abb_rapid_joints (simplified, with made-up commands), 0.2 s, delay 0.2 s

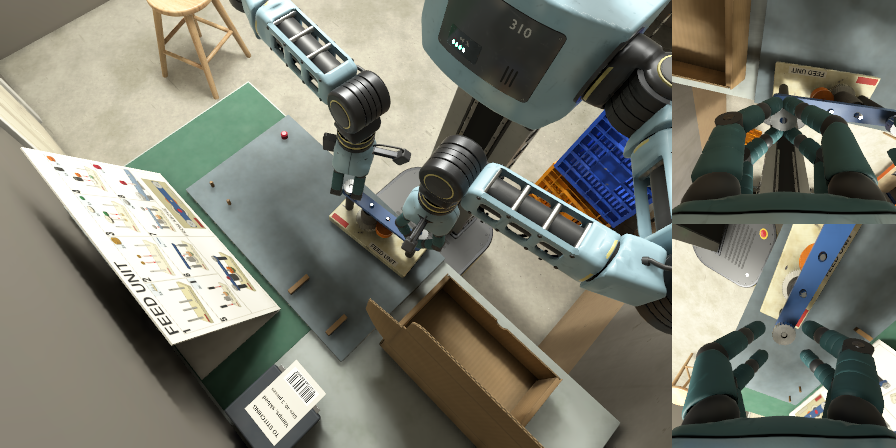R joints 89 29 -91 115 -91 89 -126, 376 -43 147, 0 0 -100, 85 53 0, 37, tips 19 -27 131, 19 27 131, -19 27 131, -19 -27 131. L joints 89 45 -91 127 -92 89 5, 360 115 143, 0 0 -100, 23 -97 0, 0, tips 19 6 131, 19 -8 130, -19 -9 131, -19 7 131. Torso joints 741. Base. Camera 673 217 847, -28 -28 -92, -73 69 1
T_ROB_R: MoveAbsJ [89.2,29.3,-90.9,115.2,-91.2,88.9,-126.3], v10, fine, tool0;
T_ROB_R: g_MoveTo 37.1;
T_ROB_R: Set_thumb [18.6,-26.8,131.0];
T_ROB_R: Set_index [18.6,26.6,130.8];
T_ROB_R: Set_middle [-18.6,26.8,130.9];
T_ROB_R: Set_ring [-18.6,-26.8,131.2];
T_ROB_L: MoveAbsJ [88.9,45.3,-91.4,126.7,-92.1,88.6,4.8], v10, fine, tool0;
T_ROB_L: g_MoveTo 0.0;
T_ROB_L: Set_thumb [19.0,6.0,130.6];
T_ROB_L: Set_index [18.6,-8.5,130.5];
T_ROB_L: Set_middle [-18.6,-8.7,131.0];
T_ROB_L: Set_ring [-18.6,7.2,130.7];
Set_torso [740.9];
Set_base [0.0,0.0,0.0];

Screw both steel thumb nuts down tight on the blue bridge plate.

T_ROB_R: g_MoveTo 37.4;
T_ROB_R: Set_index [18.6,27.0,130.7];
T_ROB_R: Set_middle [-18.6,26.5,130.9];
T_ROB_R: Set_ring [-18.6,-27.3,131.0];
T_ROB_L: MoveAbsJ [87.8,45.2,-92.4,126.4,-93.8,87.6,4.6], v30, fine, tool0;
T_ROB_L: Set_thumb [18.2,3.2,129.5];
T_ROB_L: Set_index [18.6,-4.3,128.7];
T_ROB_L: Set_middle [-18.6,-2.8,128.7];
T_ROB_L: Set_ring [-18.6,1.0,128.0];
